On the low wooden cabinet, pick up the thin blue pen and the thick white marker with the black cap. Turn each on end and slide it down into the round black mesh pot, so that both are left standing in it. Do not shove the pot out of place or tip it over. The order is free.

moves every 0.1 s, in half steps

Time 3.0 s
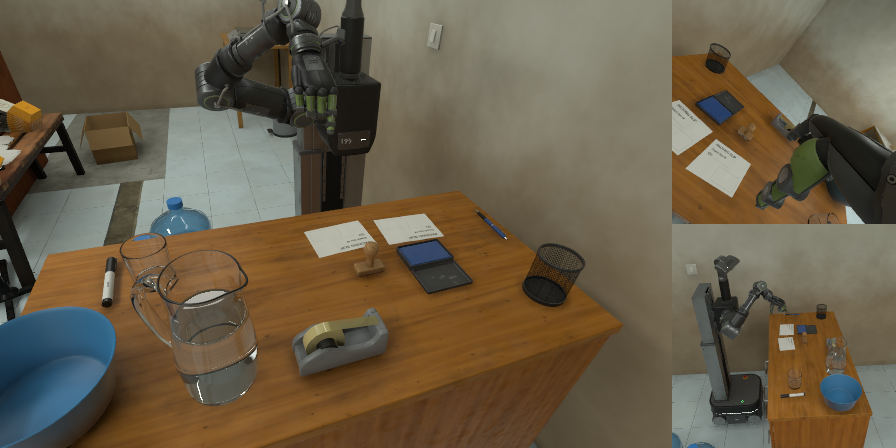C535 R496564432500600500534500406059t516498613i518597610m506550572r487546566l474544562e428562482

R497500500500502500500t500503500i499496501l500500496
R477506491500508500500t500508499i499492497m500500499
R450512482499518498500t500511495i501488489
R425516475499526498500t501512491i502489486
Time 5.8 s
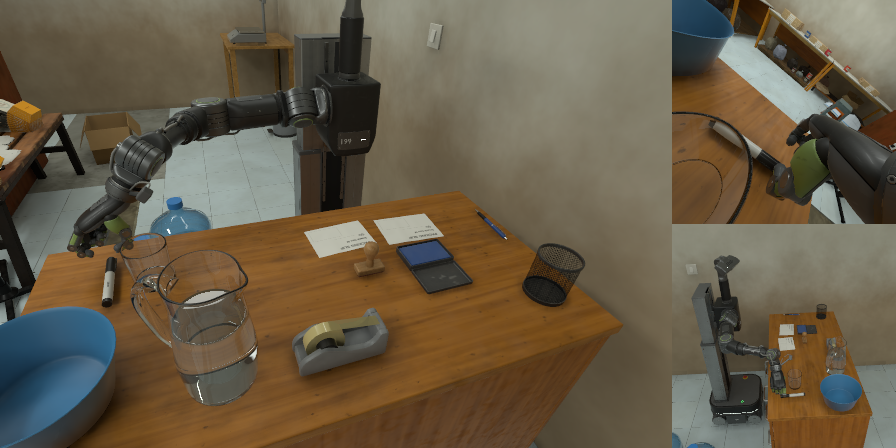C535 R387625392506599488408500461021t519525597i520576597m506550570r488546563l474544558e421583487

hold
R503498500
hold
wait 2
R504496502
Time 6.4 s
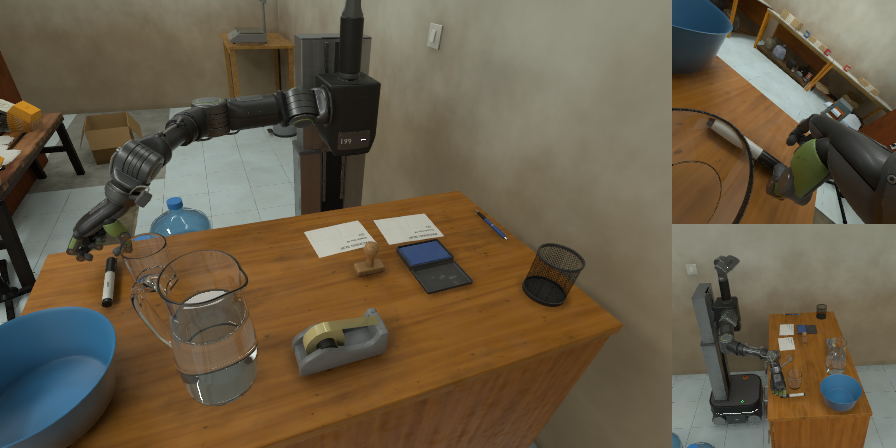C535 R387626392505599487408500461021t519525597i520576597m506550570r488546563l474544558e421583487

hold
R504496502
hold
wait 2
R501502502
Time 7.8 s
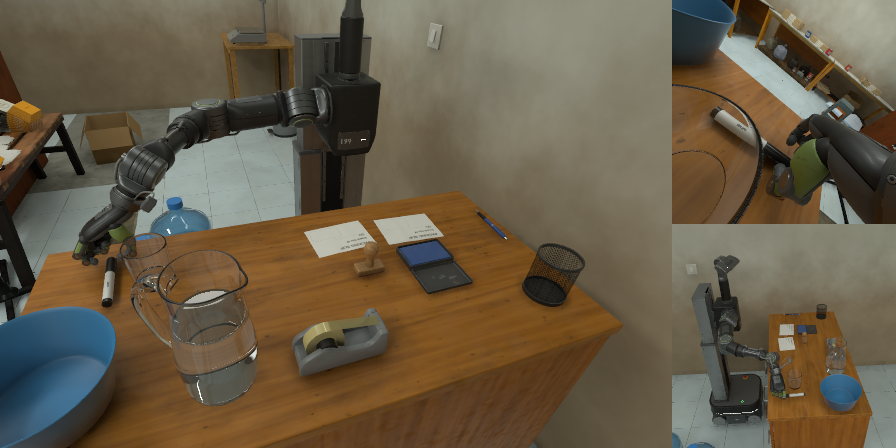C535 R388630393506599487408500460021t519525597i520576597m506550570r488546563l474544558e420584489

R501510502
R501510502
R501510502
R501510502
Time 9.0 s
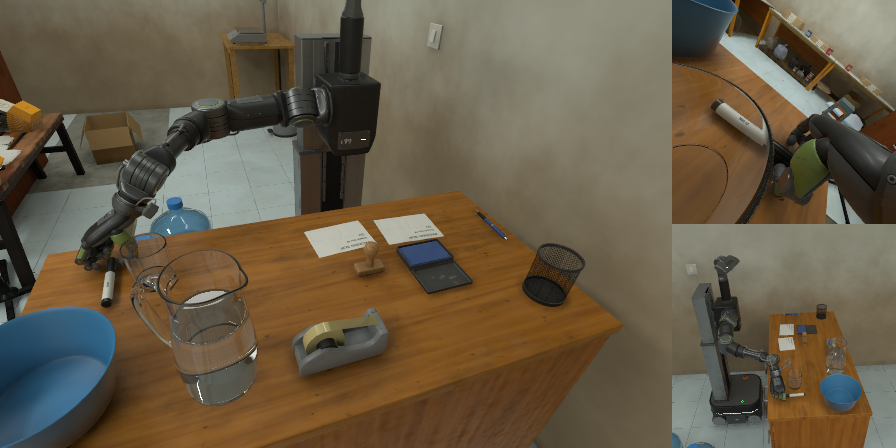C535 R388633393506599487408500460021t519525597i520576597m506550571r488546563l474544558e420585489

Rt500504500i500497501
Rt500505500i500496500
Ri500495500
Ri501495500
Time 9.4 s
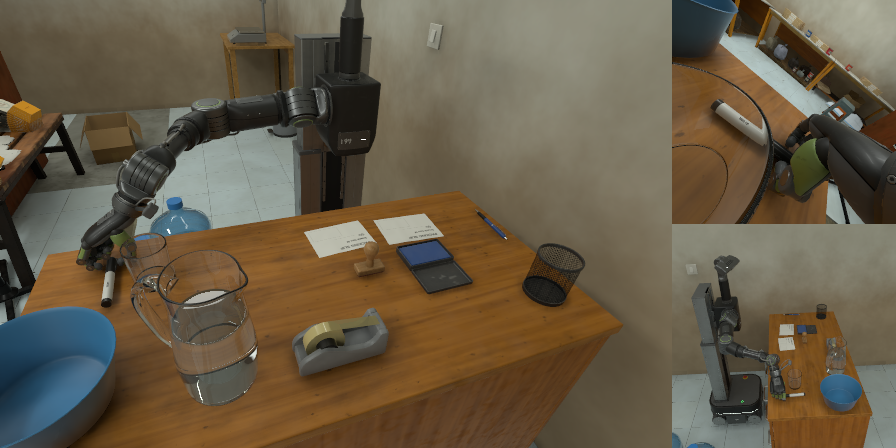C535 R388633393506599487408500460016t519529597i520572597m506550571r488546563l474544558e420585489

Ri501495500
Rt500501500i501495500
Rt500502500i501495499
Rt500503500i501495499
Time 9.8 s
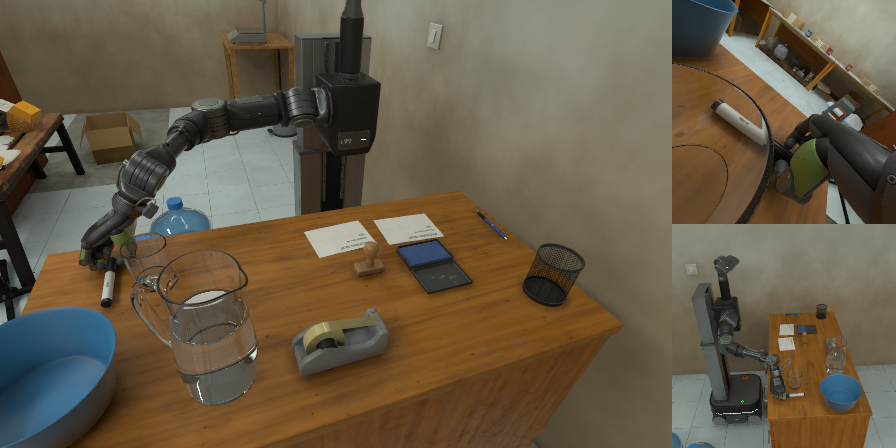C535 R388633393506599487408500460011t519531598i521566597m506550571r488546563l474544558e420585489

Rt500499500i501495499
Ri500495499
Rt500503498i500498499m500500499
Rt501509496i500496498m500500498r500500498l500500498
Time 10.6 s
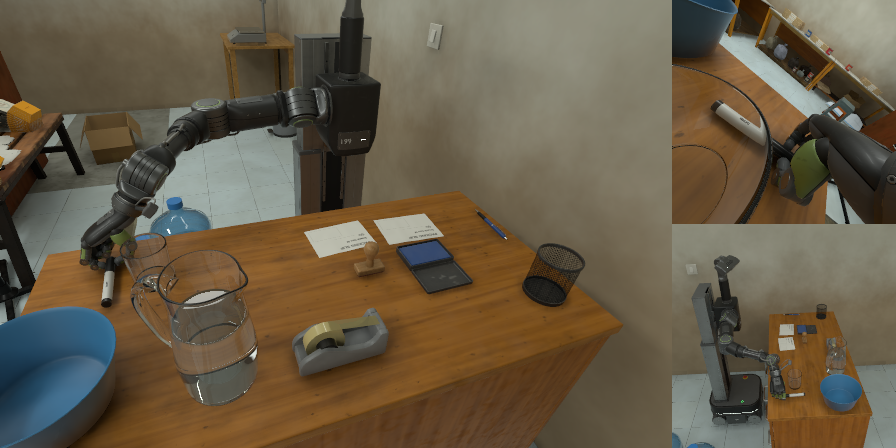C535 R388632393506599487408500460007t518534596i521564597m506550567r488546561l475544555e420585489

R503452500m500500497r500500498l500500498
R503436500r500500498l500500498
R504420502
R507406502t501509496m500500498r500500498l500500498
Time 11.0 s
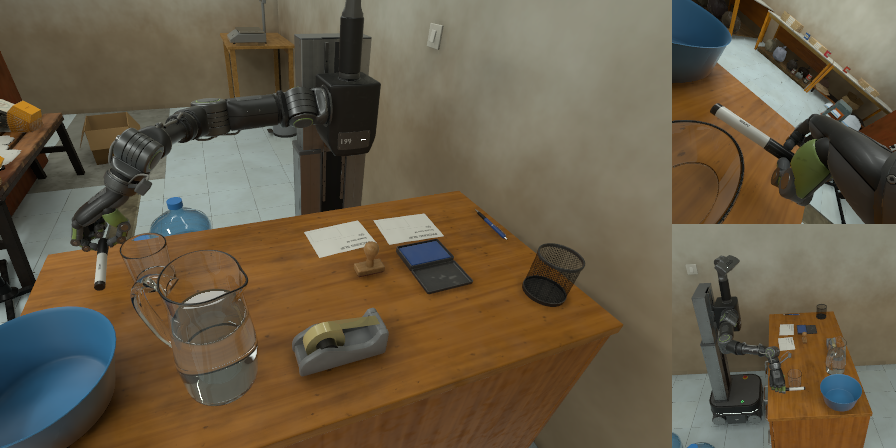C535 R388618393506599487408500460007t518534596i521564598m506550565r488546559l475544553e420583488

R517396501498496504500
R536398498496486514500
R554410498494478521500m500500498r500500498l500501499
R570428498495474525500
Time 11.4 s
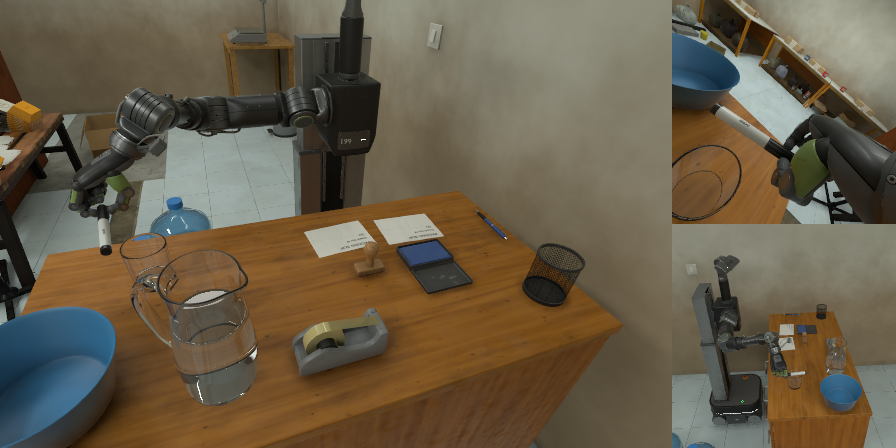C535 R394600393499599485412491452007t518534596i521564598m507550563r488546557l475544552e420581488

R581442499495472525500
R588456498497472527500
R590462496498472525500
R592470497498470525500
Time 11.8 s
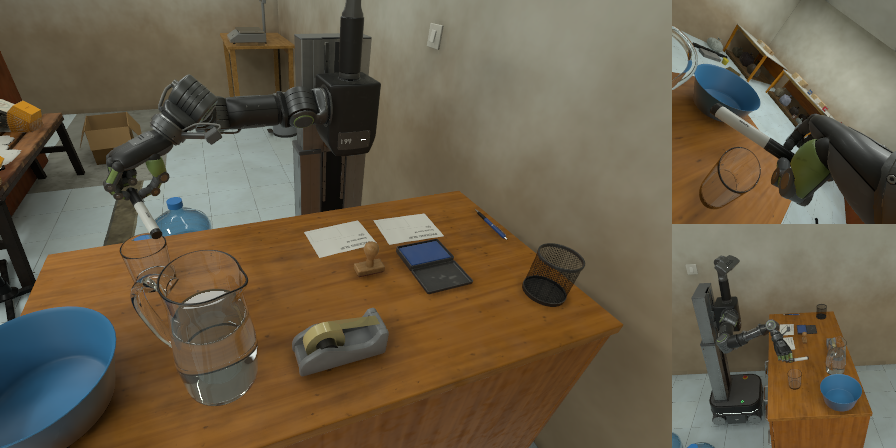C535 R414589392481596480430472434007t518534596i521564598m507550562r488546556l475545551e420582489

R595474497500470524500
R595478497501470523500
R595478497503468524500
R595480497503468524500
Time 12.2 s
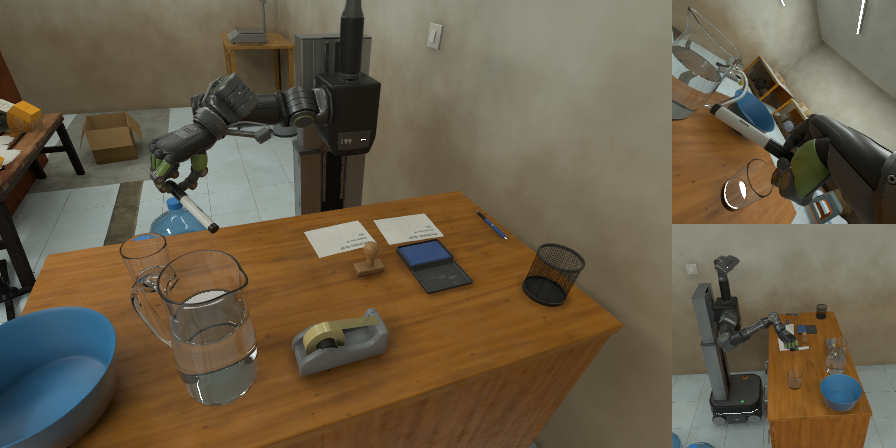C535 R433584391469592475452462421007t518534596i521564598m507550562r488546556l475545551e421580487

R595482497501468523500
R592486497501468523500
R592486497503468521500
R595486497503468521500
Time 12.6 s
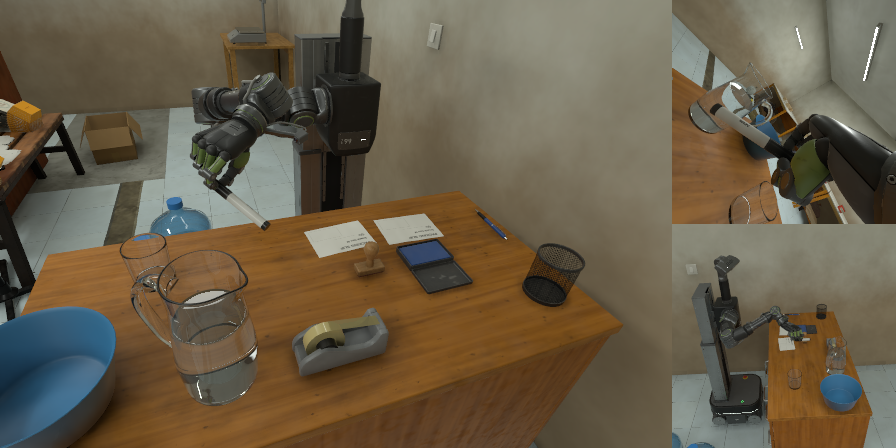C535 R452581390461586468478457412007t518534596i521564598m507550562r488546556l475545551e423575484

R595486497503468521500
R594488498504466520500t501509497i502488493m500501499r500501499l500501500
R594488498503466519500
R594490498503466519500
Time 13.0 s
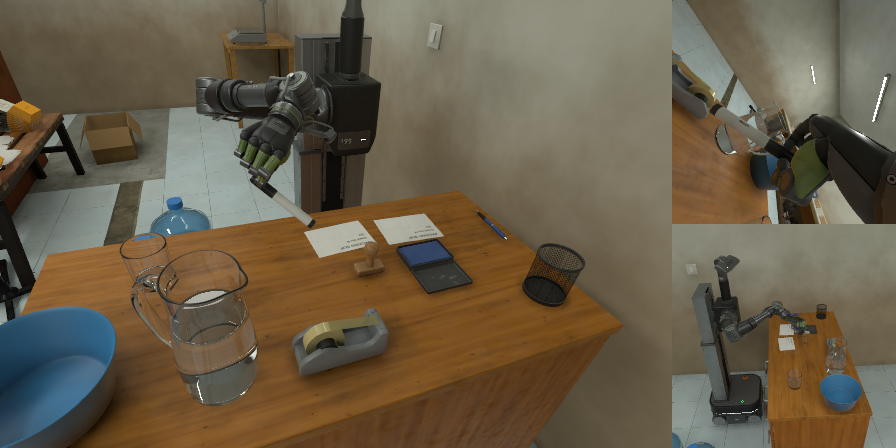C535 R472579389457581460506458409008t518533597i521564597m507551561r488547556l474546551e428568479

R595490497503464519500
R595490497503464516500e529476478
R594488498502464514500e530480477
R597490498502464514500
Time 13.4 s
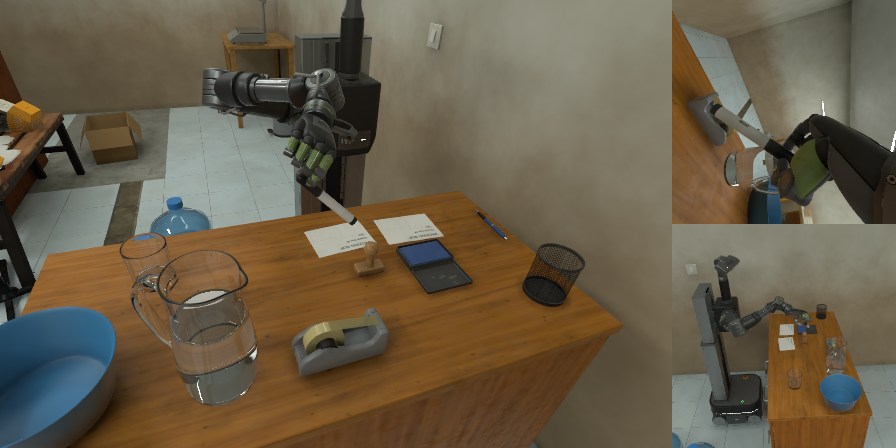C535 R492577388459577451535463414007t518534597i521563597m507551561r488547555l474546551e434562474

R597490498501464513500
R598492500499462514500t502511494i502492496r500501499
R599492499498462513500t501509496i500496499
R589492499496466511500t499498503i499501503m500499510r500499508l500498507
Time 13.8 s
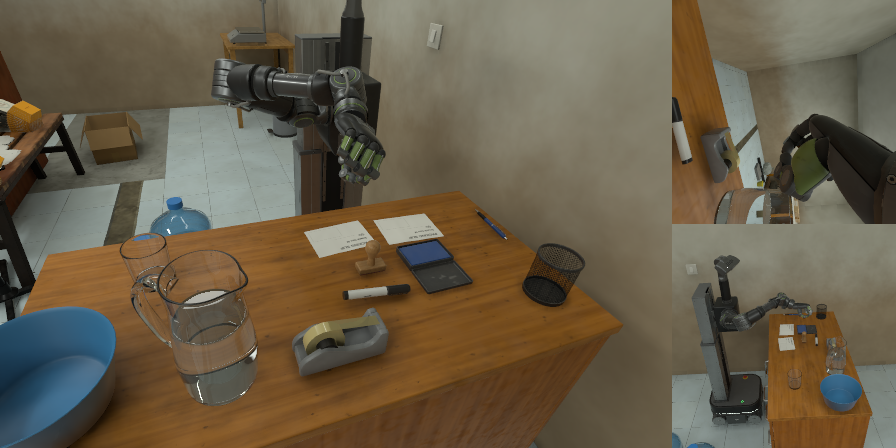C535 R512575387466573440559468426000t519542595i523555593m507551561r488548555l474546551e442556470

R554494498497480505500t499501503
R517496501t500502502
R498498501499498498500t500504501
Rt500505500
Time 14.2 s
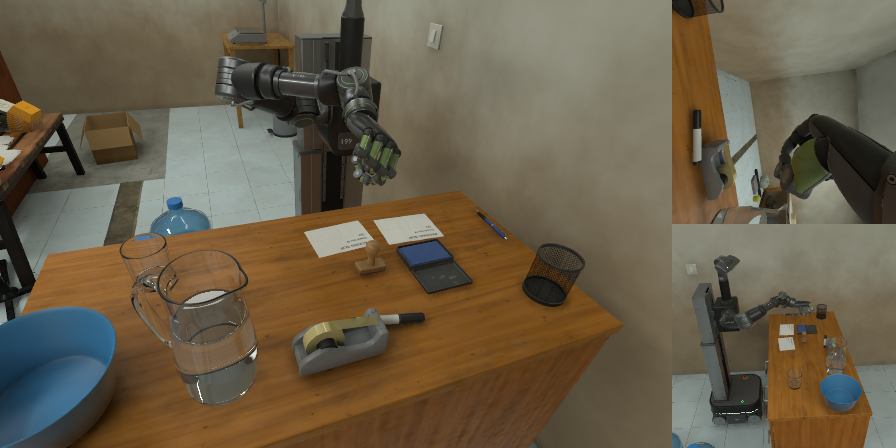C535 R517575387468571438564468430000t518542597i522556595m507550571r488546563l474544558e445555469

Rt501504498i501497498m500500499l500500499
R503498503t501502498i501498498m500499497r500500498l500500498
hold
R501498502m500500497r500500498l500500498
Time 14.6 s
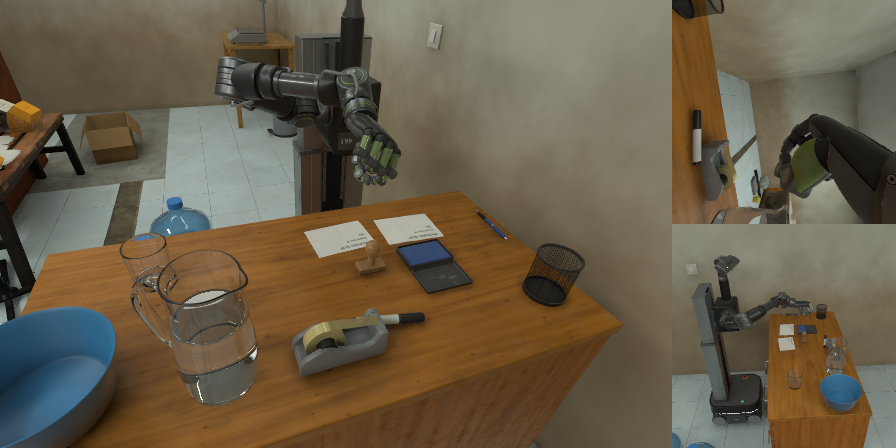C535 R517575387469571437564468431000t519543597i523556595m507549568r488546562l474544556e445555469

Ri500498499m500500498r500500498l500500498
Rr500500498
R509508495503502500500t500500499i500499499m500500499
R523526480507506496500t500494501i499507502m500500501r500500501l500500501
R539546466513512494500t500487501i498515503m500501503r500500503l500500503
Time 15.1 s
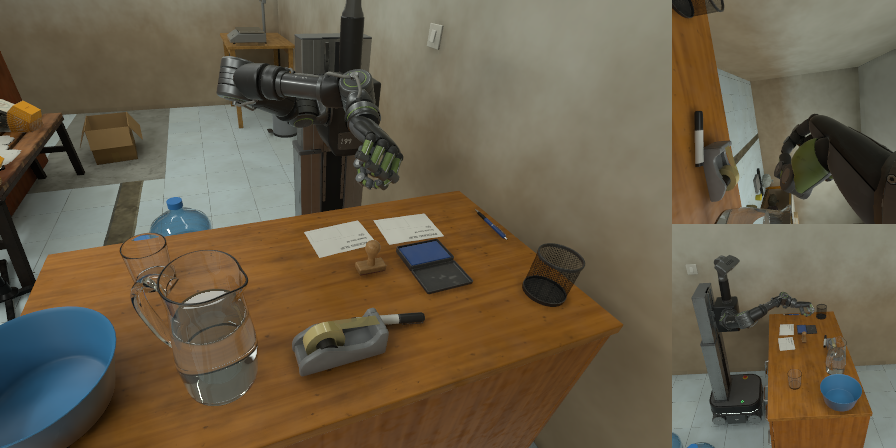C535 R518577385468573440563469429000t519542597i523557595m507549567r488546560l474544555e448555467

R552562453519516491500t500484501i497519503m500501504r500500504
R555574447523518490500t500486501
R555584447523520490500l500500501
R550586451522520489500t500496500e593540464
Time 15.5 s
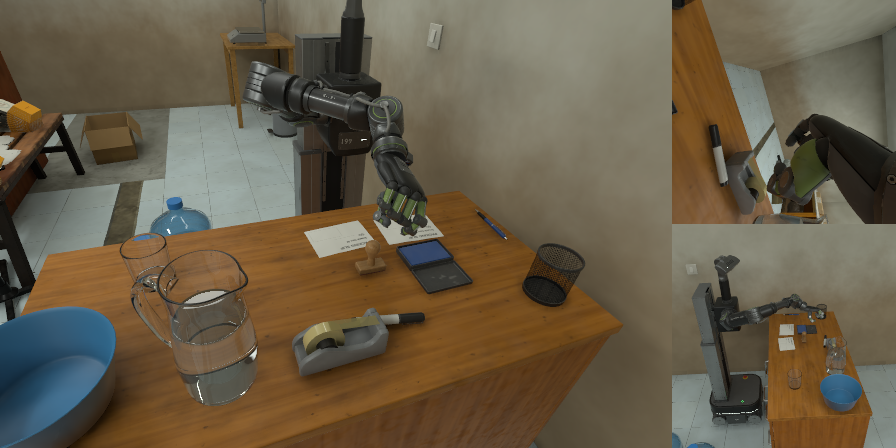C535 R529593374466584457551478417020t519526598i520575598m507550570r488546564l474544558e466556459

R549590455524520487500t500499499e593554470
R542594460525520489500e597562477
R536596466523520490500
R527590474516516491500
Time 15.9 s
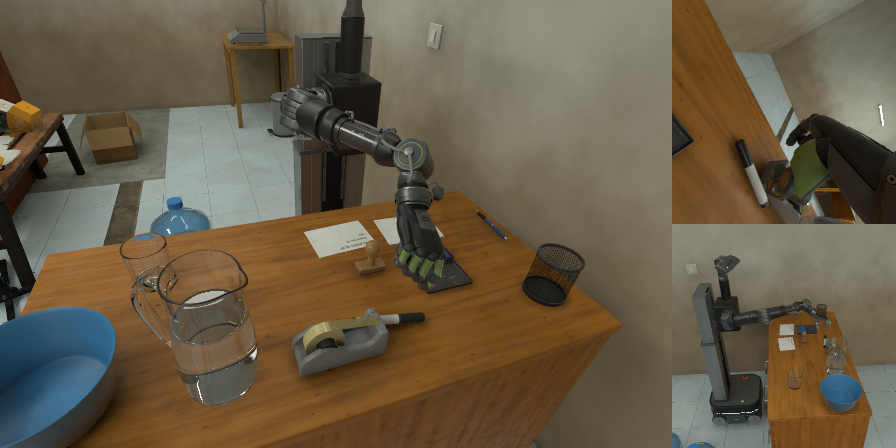C535 R538613366468592478536491407022t519525597i520576598m507550570r488546564l474544558e487569455

R520572483508508493500
R509548492
R503522497
hold
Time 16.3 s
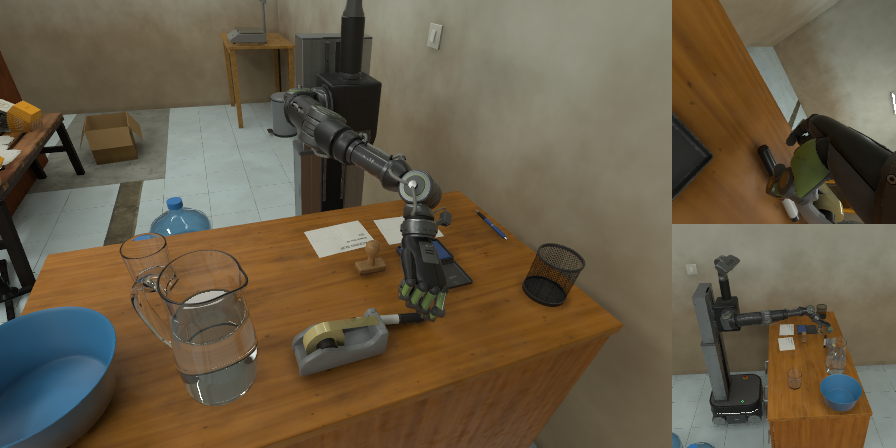C535 R541624363470594483533493406022t519525597i520576598m507550570r488546564l474544558e495576455

hold
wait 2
R500496503
hold
R500496503
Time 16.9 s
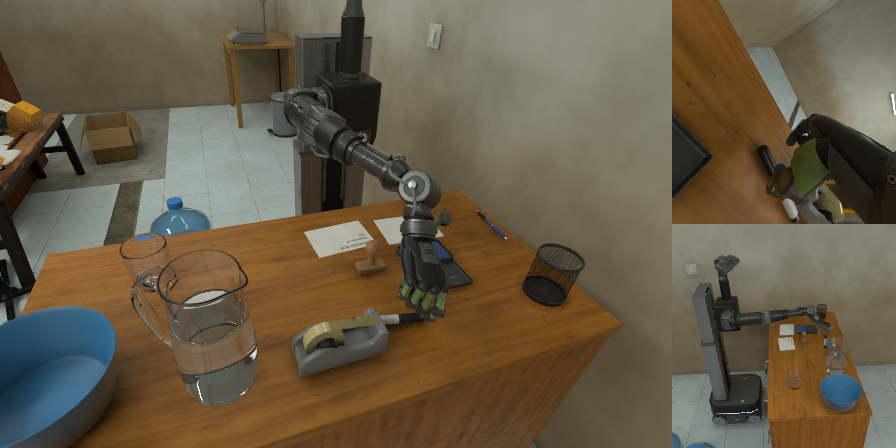C535 R540624363470594482533493406022t519525597i520576598m507550570r488546564l474544558e495576455

hold
R500498503
hold
R500500503
R500504503
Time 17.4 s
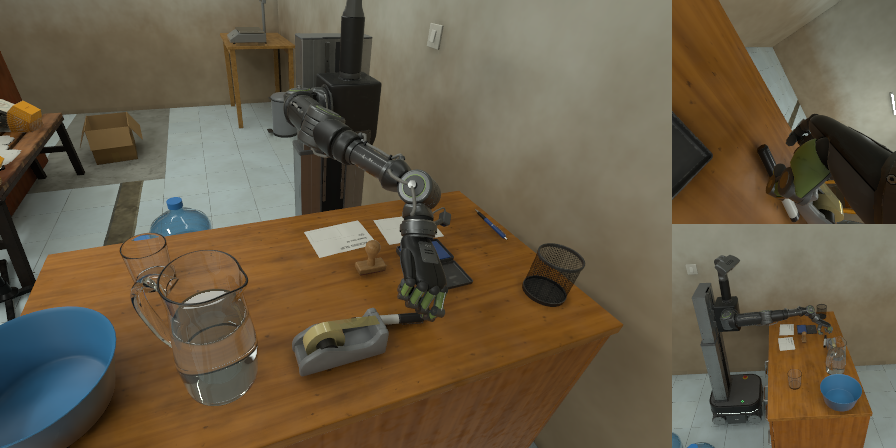C535 R540624363470594482533493406022t519525597i520576598m507550570r488546564l474544558e494576455

R501508502
R501510502501502502500
R501510502
R500510503
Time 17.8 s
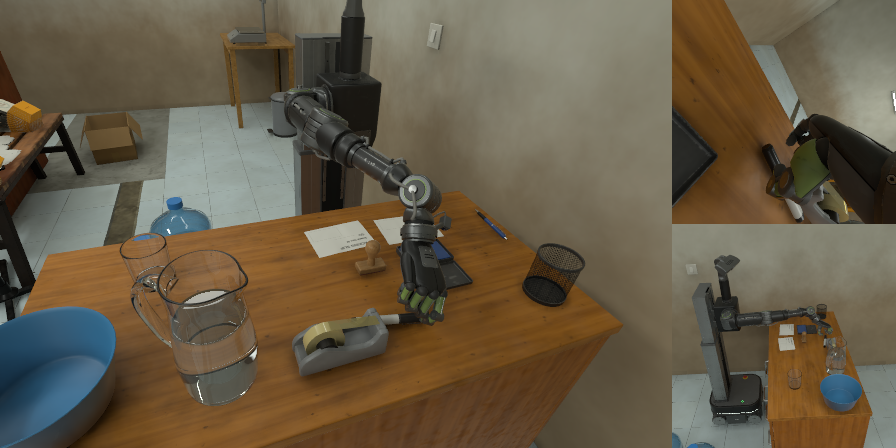C535 R541627363469594483532494405022t519525597i520576598m507550570r488546564l474544558e496578456

R500510503
R498510501
R500510503
R500510503
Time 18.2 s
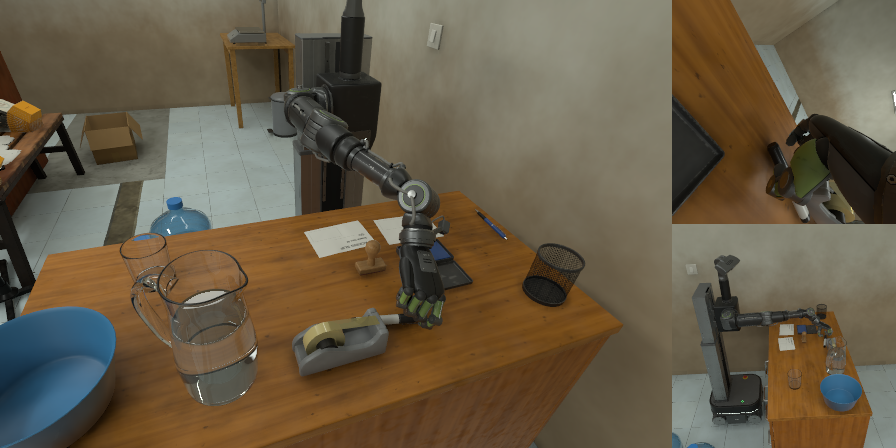C535 R540629363469594483532494405022t519525597i520576598m507550570r488546564l474544558e496579455

R500510503
R501510502
R501510502
R501508502
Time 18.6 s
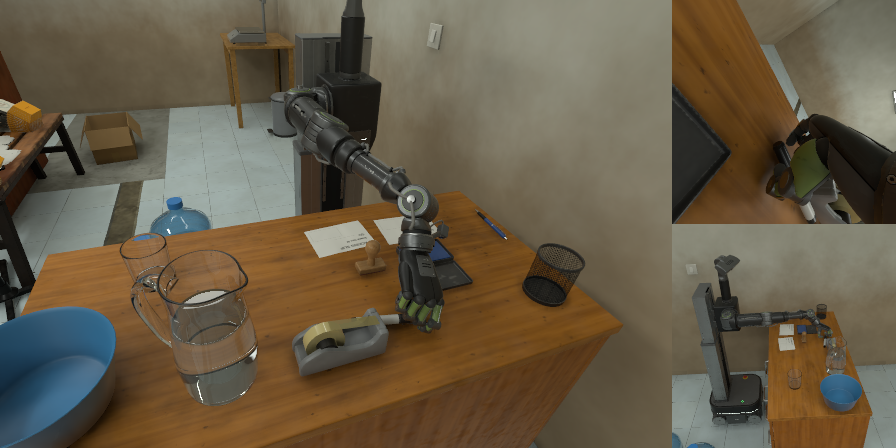C535 R540632363469594483532494405022t519525597i520576598m507550570r488546564l474544558e496580455

R500508503
hold
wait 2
R501498502
hold
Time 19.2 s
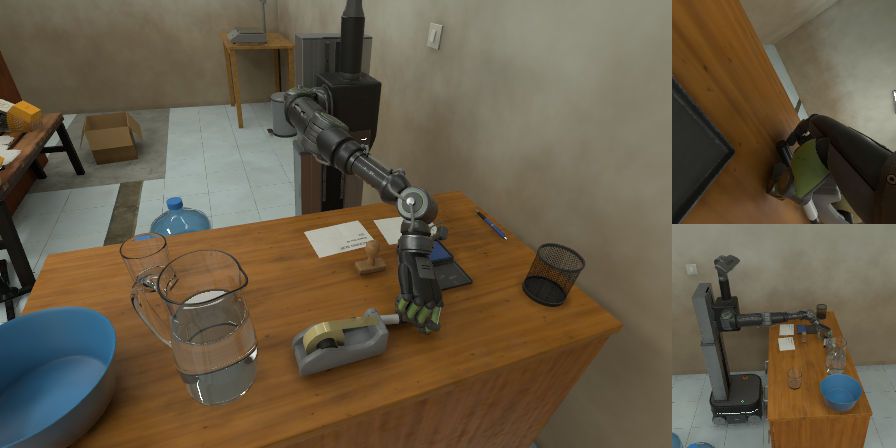C535 R540633363469594483532494405021t518525597i520576598m507550570r488546564l474544558e496580455

Rt500499501
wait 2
R500500503t500504500i500495499
R500502503t500505500
hold
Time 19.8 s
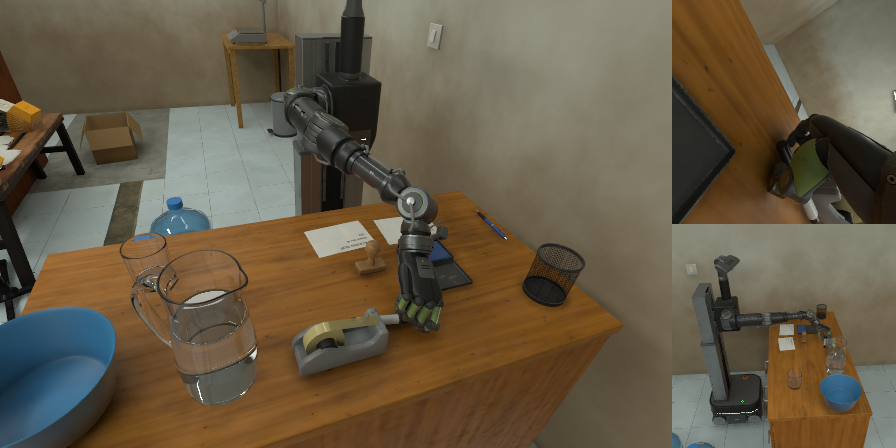C535 R540633364469594483532494405017t518528597i520572597m507550570r488546564l474544558e496580455

R501502502i500495500
R501502502i500496500
Rt501502500i501496500
Rt501502500i501495499
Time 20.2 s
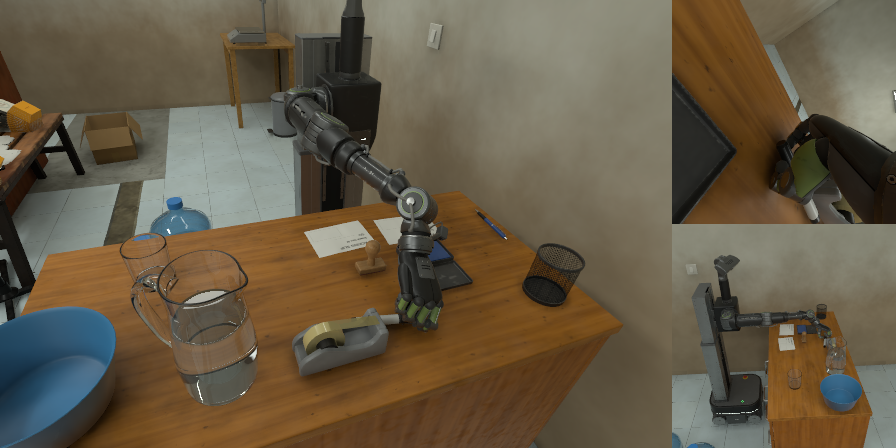C535 R540633364469594483532494405012t518530597i521568597m507550570r488546564l474544558e496580456

Rt501503500i501495499
Rt500504500i500495499
R500500503t500503501i500496500
R496492514t501502499i500498499r500500499
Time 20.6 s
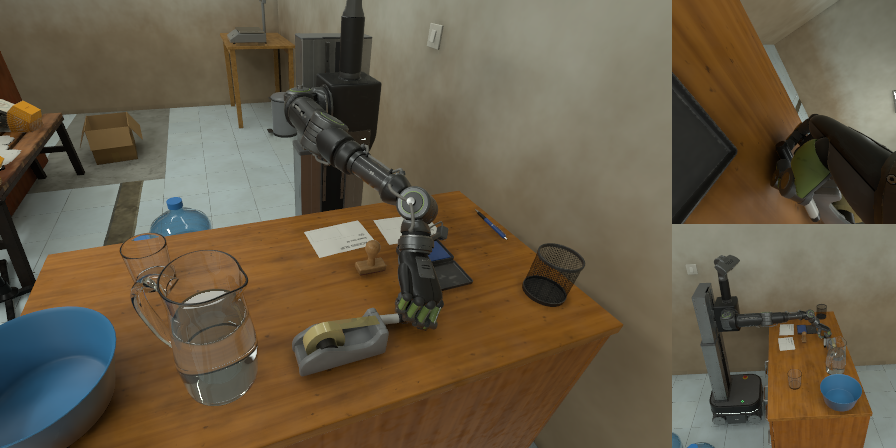C535 R540633364470594483532494405008t518533597i521564597m507550570r488546564l474544558e496580455

R491480526t502506497i501494497m500499497r500500497l500500498
R491460532t502510494i502491495
R495442534499500498500l501500498
R502424527501502492500t502512494i502491495m500500497r500500498l501500498
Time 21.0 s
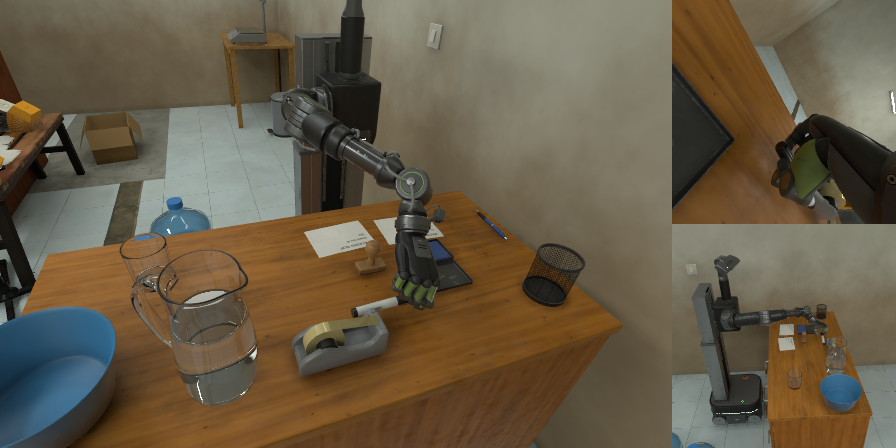C535 R539624370470594483532493405006t518534597i522563596m507549568r488546561l475544556e487571454

R511412522504504483500r500500498
R516416515506506473500m500500497r500500498l500500498e477474504
R520430511507506468500t502508496i500493497r500500498l500500498
R522440507507506465500t502506497i500494498m500500498r500500498
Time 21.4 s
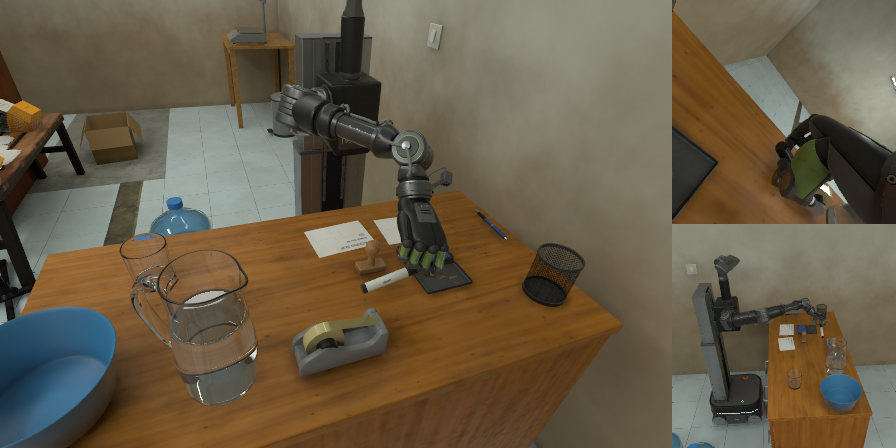C535 R542610373486598487527491404006t518534597i522563596m507550565r488546559l475544554e481565455

R528444508505506464500t502505498i500495498m500500498r500500498l500500498
R532446509507508462500m500500498r500500498
R533448508505508464500m500500498r500500498
R536450508505508464500r500501498l500501499
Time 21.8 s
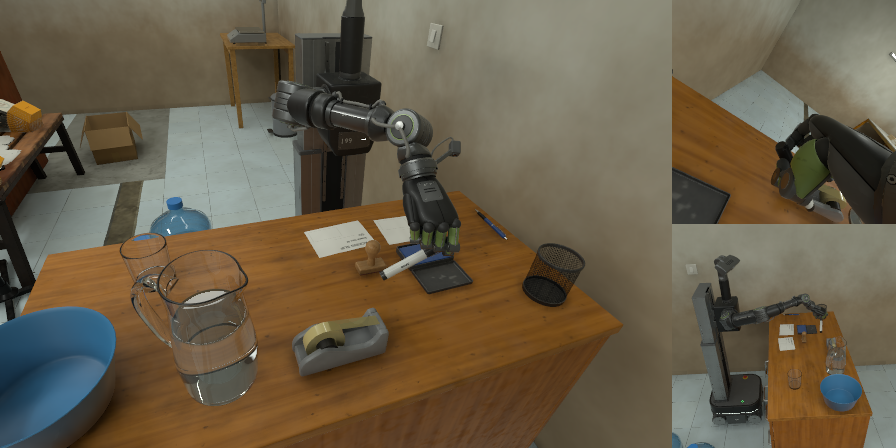C535 R550597374515598492518489402007t518533597i521563597m507550562r488546556l475544552e479563456

R539454508505508464500
R541456507505508464500
R543458507505506464500e505510496
R548462509505506464500e507510496
